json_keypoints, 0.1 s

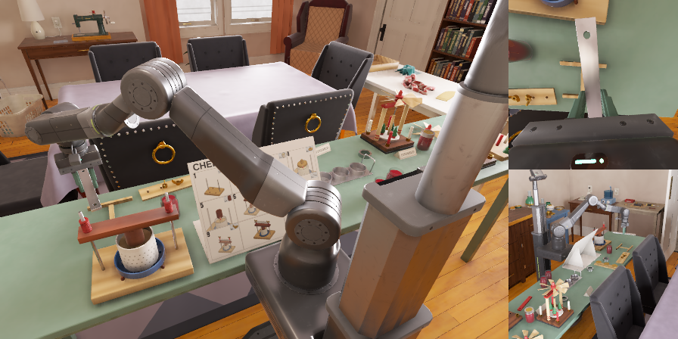R 547 491 158, 0 0 -100, -15 99 0, 27. Base. Camera -339 343 731, 75 -35 -56, -42 -91 1
{"arm": {"points": [546.6, 490.4, 277.7, 550.2, 467.6, 157.6, 542.9, 514.3, 157.8]}, "base": [0.0, 0.0, 0.000]}

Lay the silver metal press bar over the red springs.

{"arm": {"points": [512.2, 476.0, 309.4, 515.7, 467.2, 189.3, 508.1, 485.7, 189.4]}, "base": [-0.1, -0.1, 0.000]}
